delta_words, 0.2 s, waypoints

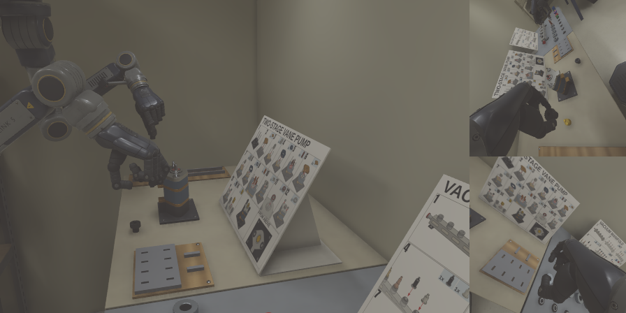R -184 255 680, 0 100 0, 97 0 23, 16, tips 17 25 106, 17 69 108, 6 43 74, -10 40 66, -21 39 59. L -271 246 1193, 15 98 9, -52 0 85, 12, tips 15 -28 124, 15 -65 125, 7 -45 63, -10 -42 56, -22 -42 51. Base. Camera 1308, -1 27 96, 100 2 0

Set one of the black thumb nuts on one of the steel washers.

R near 1 tipaway 0 open 1i499500500m500500500r500500500l500500500 L right 35 up 5 near 23 ccw 16 close 12t501486496i502515495m500500500r500500500l501501500 B500500500
